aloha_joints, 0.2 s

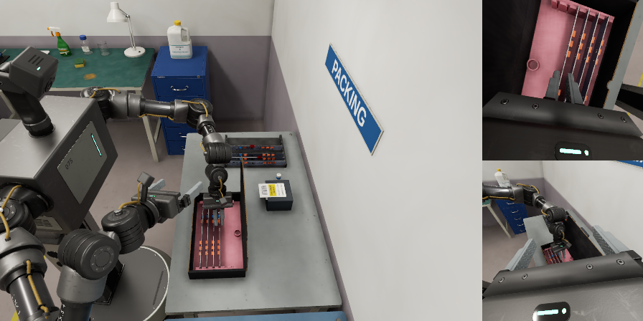R joints 76 48 -32 129 -63 10 -90, 472 -122 480, 31 89 -34, 94 -22 27, 110. L joints 75 20 -87 90 -62 -9 -105, 545 27 84, 8 -42 -90, -98 -18 -1, 13. Torso joints 813. Base. Camera 664 -607 1086, -4 70 -71, 100 8 2
[1.314, 0.347, -1.521, 1.574, -1.090, -0.150, -1.838, 0.12, 1.325, 0.844, -0.558, 2.249, -1.099, 0.168, -1.568, 1.00, 0.813, 0.000, 0.000, 0.000]

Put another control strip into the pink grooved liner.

[1.338, 0.466, -1.473, 1.730, -1.136, -0.191, -1.672, 0.12, 1.328, 0.842, -0.560, 2.249, -1.100, 0.165, -1.566, 1.00, 0.813, 0.000, 0.000, 0.000]
